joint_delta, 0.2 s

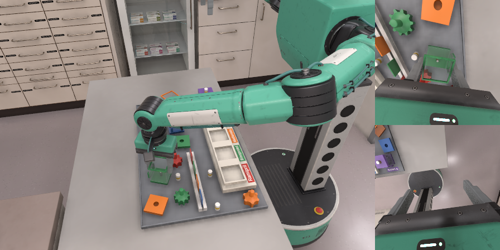R joints 123 61 -93 124 -62 102 -114, 416 -268 317, 0 0 -100, 0 -100 0, 110. L joints 101 39 -119 74 -75 72 -83, 705 321 57, -1 0 -100, 91 -41 -1, 55. Torso joints 665. Base. Camera 709 896 716, -12 -74 -66, -98 19 -3

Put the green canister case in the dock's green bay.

R500500500501500500500500 L515504505507504517505491 B500500500
